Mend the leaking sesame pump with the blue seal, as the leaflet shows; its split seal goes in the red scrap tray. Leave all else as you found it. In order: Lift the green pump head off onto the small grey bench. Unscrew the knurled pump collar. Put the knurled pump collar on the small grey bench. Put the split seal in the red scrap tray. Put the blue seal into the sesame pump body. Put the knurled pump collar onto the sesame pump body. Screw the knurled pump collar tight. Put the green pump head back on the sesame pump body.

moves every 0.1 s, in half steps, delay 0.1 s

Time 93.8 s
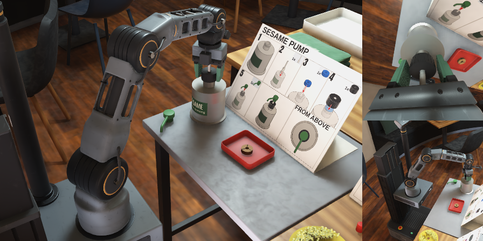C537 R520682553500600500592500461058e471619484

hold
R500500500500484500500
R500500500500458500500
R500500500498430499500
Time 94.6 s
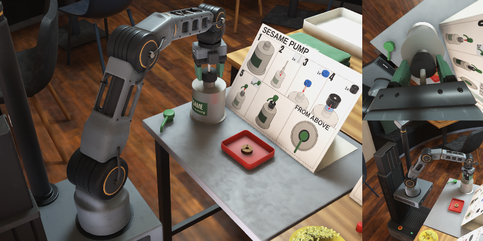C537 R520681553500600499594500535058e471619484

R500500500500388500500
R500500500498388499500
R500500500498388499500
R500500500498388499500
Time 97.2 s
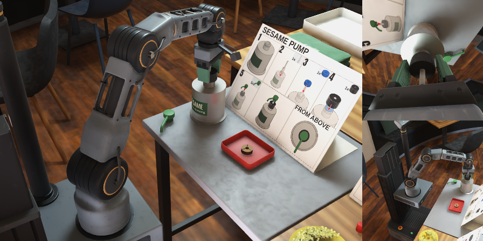C537 R520681553501600499446500416053e471619484

R501500498500500500490
R501500498500500500490
R501500498500500500490
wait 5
R501500498500528500500
R501500498502558501500
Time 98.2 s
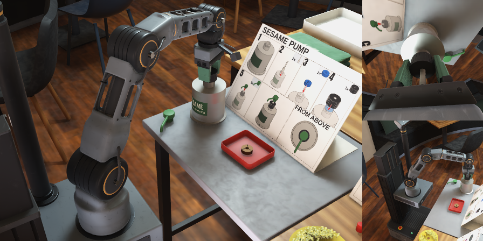C537 R520681553501600500446500416049e471619484

R501500498502584501500
R501500498502602501500
R501500498502612501500
R499500497503614499500
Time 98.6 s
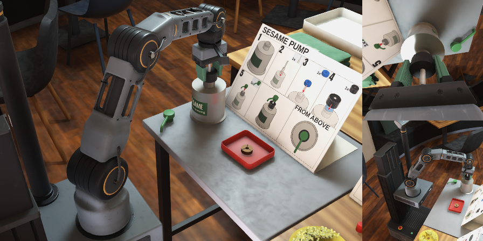C537 R520681553500600499410500456049e471619485

R499500497503614499500
R499500497503614499500
R499500497503614499500
R499500497503614499500
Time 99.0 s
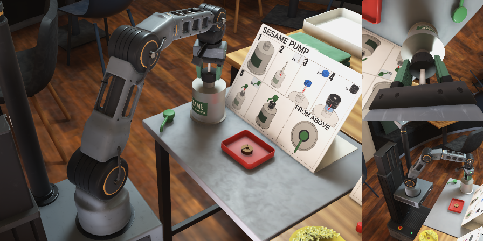C537 R520681553500600499406500535049e471620485

R498500499503612499500
R498500499502614501500
R498500499502614501500
R498500499503614499500
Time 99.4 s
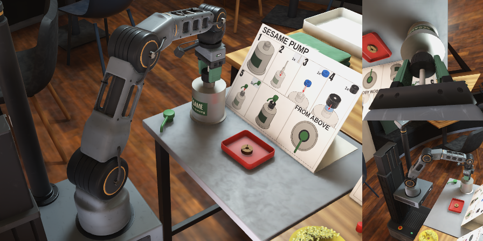C537 R520682553500600499461501592049e471620485

R498500499503614499500
R498500499504614500500
R498500499504612500500
R497500501504612500500
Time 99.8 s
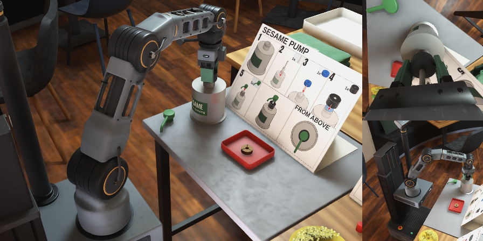C537 R520682553500600498540501592049e471620485

R497500501504614500500
R497500501504614497500
R497500501504614497500
R497500501504610497500
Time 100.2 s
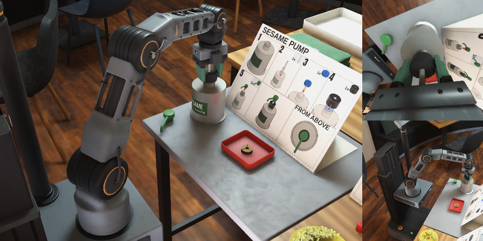C537 R520682553499600498594501535049e472620485

R499500502504596497500
R499500502502574496510
R500500500502544496509
hold
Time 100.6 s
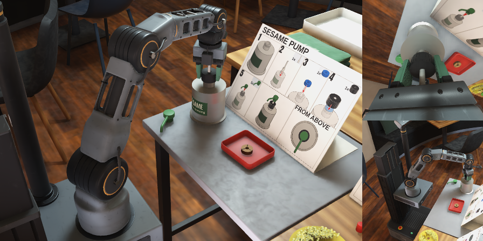C537 R520682553499600499595501468049e472620485

hold
hold
hold
R500500500500496500500
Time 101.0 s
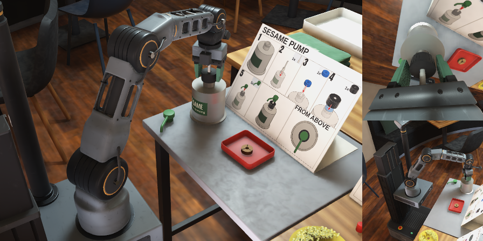C537 R520682553500600500592500461058e471619484

R500500500500474500500
R500500500500446500500
R500498500498416499500
R501498498498398499500
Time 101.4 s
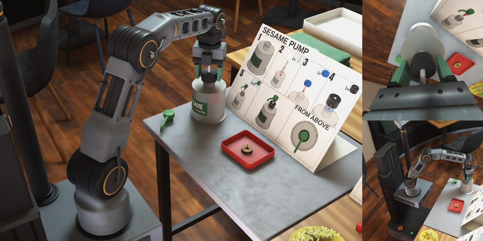C537 R520682553500600500598500479058e471619484

R500500500498390499500
R500500500500388500500
R500500500498388499500
R501500498498388499500
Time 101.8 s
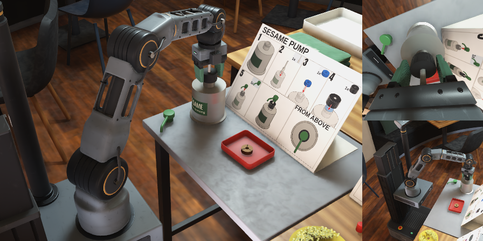C537 R520682553500600500585500553058e471619484

R500500500497388501500
R500500500497388501500
R499500502500388500500
R499500502500388500500
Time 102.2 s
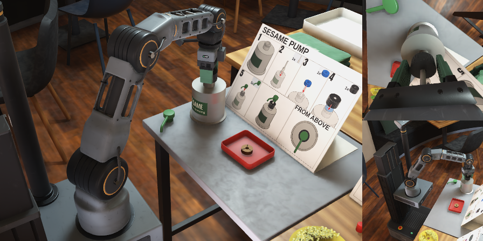C537 R520682553500600499520501598058e471619484

R500498500498388499500
R500500500498388499500
R500500500498388499500
R500500500498388499500
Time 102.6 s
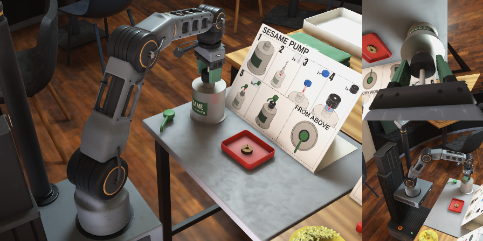C537 R520682553500600500443500582058e471619484

R500500500498388499500
R500500500498388499500
R501500498498388499500
R501500498497388501500
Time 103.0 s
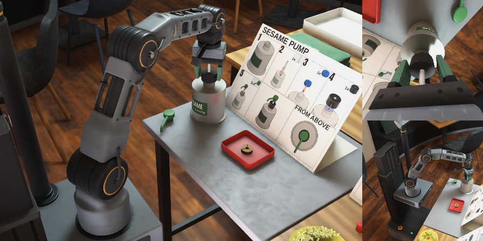C537 R520682553501600500401501515058e471619484

R500500500497388501500
R500500500500390500500
R500500500500406500500
R500498500500426500500
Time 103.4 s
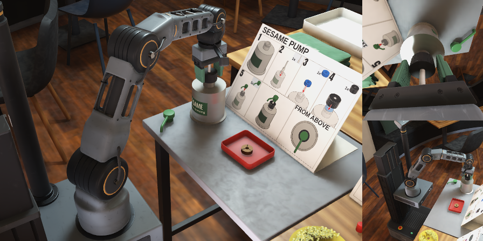C537 R520682553500600500421500439058e471619484

R500500500500458500500
R500500500
R500500500500498500500
R500500500500500500460
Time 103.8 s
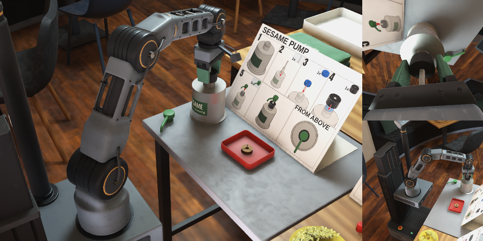C537 R520682553500600500446500416058e471619484

R500500500500500500460
R500500500500500500460
hold
R498500499498500499460
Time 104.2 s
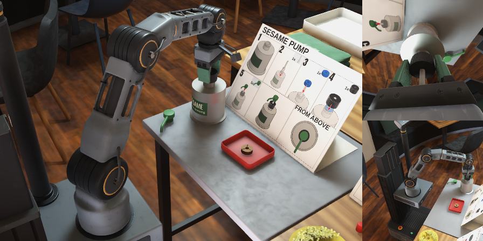C537 R520682553500600500446500416050e471619484

R499500497500500500490
R498500499500500500490
R498500499500500500490
hold
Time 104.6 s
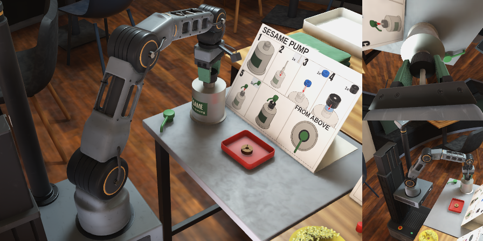C537 R520682553500600500446500416049e471619484

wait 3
R499500497500528500500
R499500497500558500500
R499500497500586500500
R498500499502602501500
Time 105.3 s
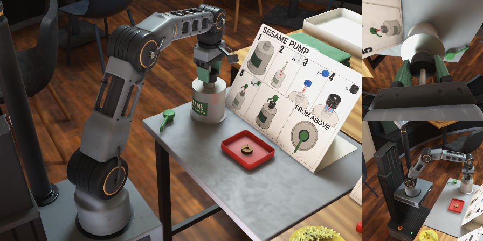C537 R520682553500600500431500427049e471619484

R498500499502612501500
R499500497502614501500
R499502497502614501500
R499502497502614501500
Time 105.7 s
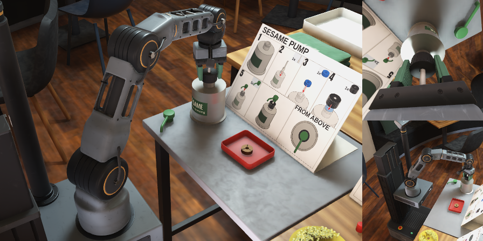C537 R520682553500600500400500495049e471619484

R499502497502614501500
R499502497502614501500
R499502497502614501500
R499502497501614503500
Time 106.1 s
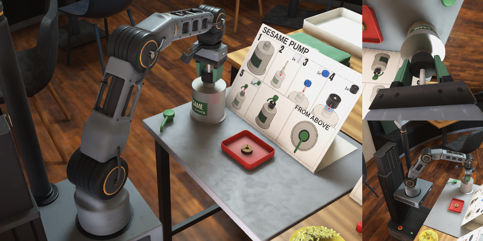C537 R520682553501600500427501569049e471619484

R498502499501614503500
R498502499504614502500
R498502499504616500500
R498502499504616500500
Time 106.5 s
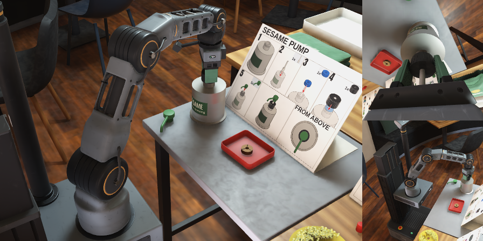C537 R520682553500600499500501600049e471620485

R497502501504614500500
R497502501503614499500
R497500501503612499500
R498500499503614499500
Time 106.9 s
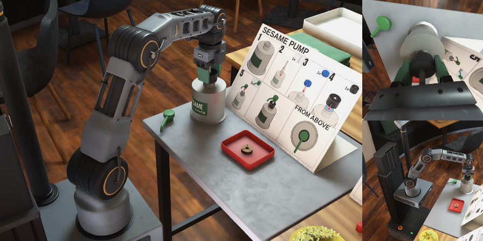C537 R520682553500600499573501568049e471620485

R498500499503614499500
R500500500503610499500
R500500500501596498500
R500500500501576498510
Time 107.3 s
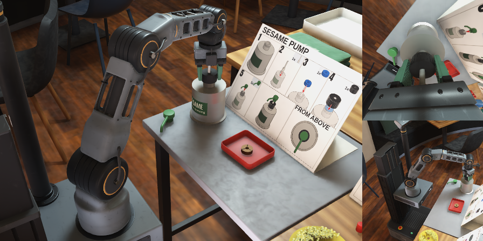C537 R520682553499600499600501495049e472620485

R500500500501542498509
R500500500501516498500
hold
hold
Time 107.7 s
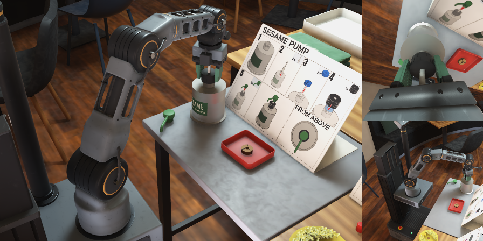C537 R520682553500600500592500461051e471619484

hold
R500500500500494500500
R500500500500472500500
R500500500498446499500
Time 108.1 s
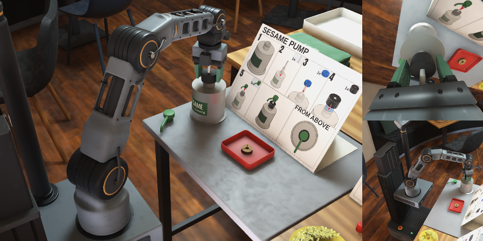C537 R520682553500600500592500462058e471619484

R500500500498418499500
R500500500498398499500
R501500498500390500500
R501500498500388500500
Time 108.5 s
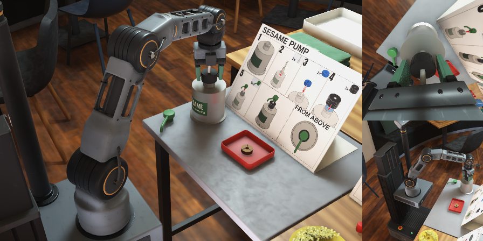C537 R520682553500600499599500515058e471619485

R500498500498388499500
R500498500498388499500
R499500502498388499500
R500500500498388499500
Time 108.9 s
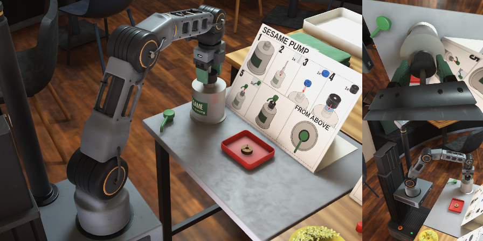C537 R520682553501600500557500582058e471619484

R500500500498388499500
R500500500497388501500
R500500500497388501500
R500500500500388500500
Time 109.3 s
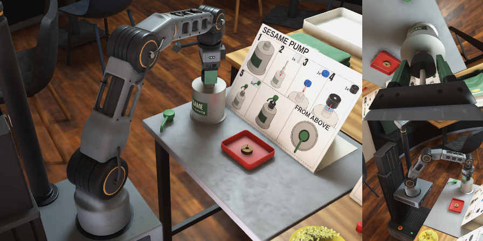C537 R520682553501600500481501598058e471619484

R500500500500388500500
R500500500498388499500
R500500500498388499500
R500500500498388499500
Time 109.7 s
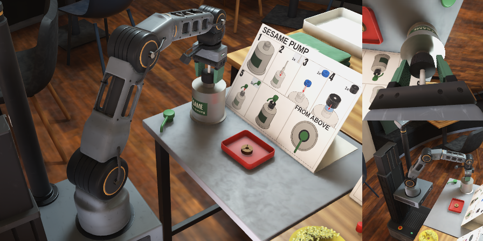C537 R520682553500600500415500553058e471619484

R500500500498388499500
R500500500498388499500
R500500500498388499500
R501498498498390499500
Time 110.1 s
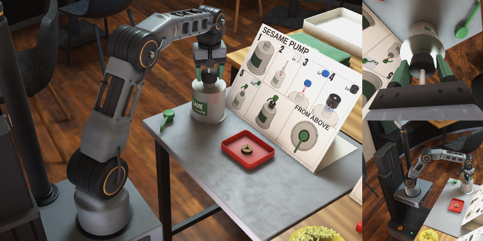C537 R520682553501600500403500475058e471619484

R500500500498406499500
R500500500500426500500
R500500500499458502500
hold
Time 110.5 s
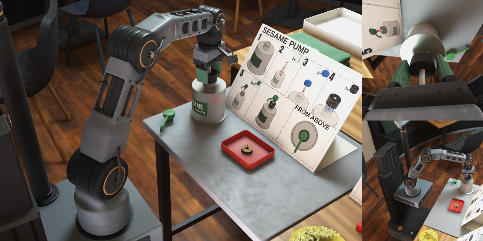C537 R520682553501600500440500420058e471619484

R500500500500498500500
R500500500500500500460
R500500500500500500460
R500500500500500500460
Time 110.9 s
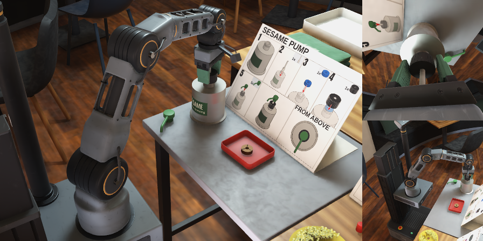C537 R520682553500600500446500416058e471619485

hold
R500500500500500500460
R498500499500502500490
R498500499500502500490
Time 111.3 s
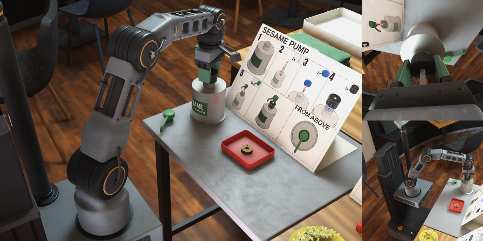C537 R520682553500600500446500416049e471619485

R498500499500500500490
hold
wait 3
R498500499500526500500
R498500499500554500500
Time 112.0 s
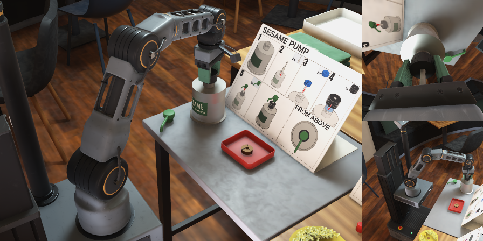C537 R520682553500600500444500417049e471619485

R498500499502582501500
R498500499502600501500
R498500499503608499500
R498500499503608499500
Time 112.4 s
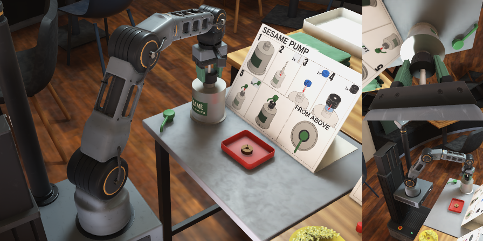C537 R520682553500600499407500464049e471620485

R498500499503610499500
R498500499503610499500
R498502499503610499500
R498502499503608499500
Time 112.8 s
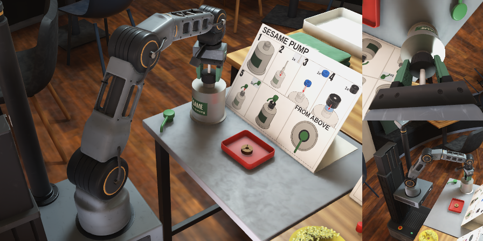C537 R520683553500600499408500540049e471620485

R498502499503608499500
R498502499502610501500
R498502499502610501500
R498502499502610501500
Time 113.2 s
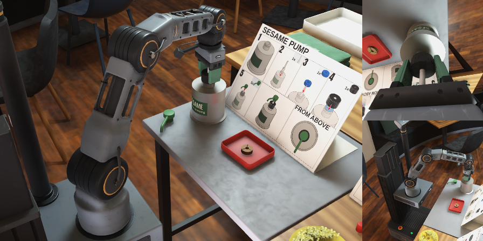C537 R520683553500600499463501593049e471620485

R498502499503610499500
R498502499503610499500
R498502499504610500500
R497502501504610500500
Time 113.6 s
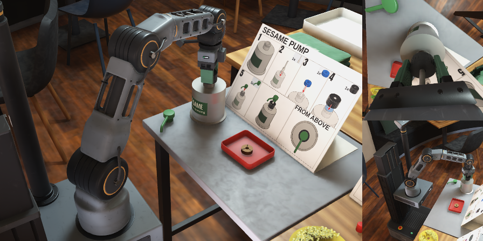C537 R520683553500600498539501592049e472620485

R497502501504610500500
R497502501505608498500
R497500501504598497500
R498500499504588497500
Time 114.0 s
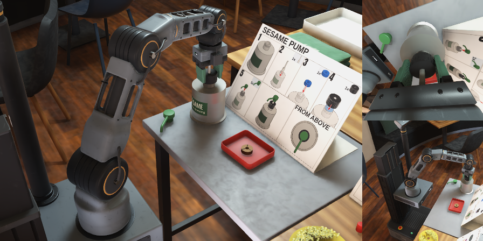C537 R520683553499600499592501539049e472620485

R498500499504576497500
R500500500503564499500
R500500500501556498500
R500500500501550498500
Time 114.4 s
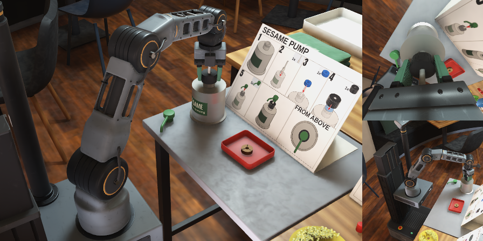C537 R520683553499600500600501491050e472620485

R499500497501546498500
R499500497501538498500
R500500500501524498500
hold
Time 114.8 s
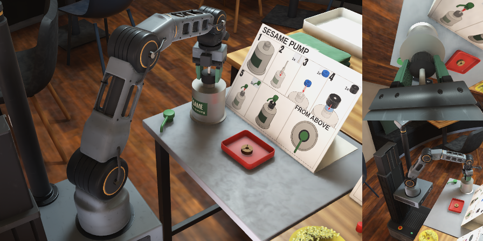C537 R520683552500600500593500463049e471619484

hold
R500500500500504500500
R500500500500508500500
R500500500500510500500
R500500500500510500500
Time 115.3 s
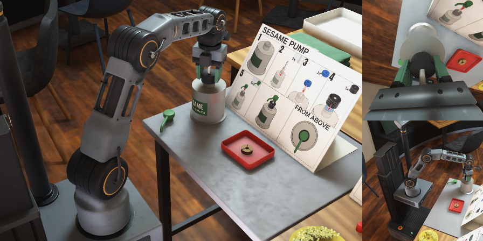C537 R520683553500600500592500461048e471619484

hold
hold
R500500500501506498512
hold
R500500500500506500500
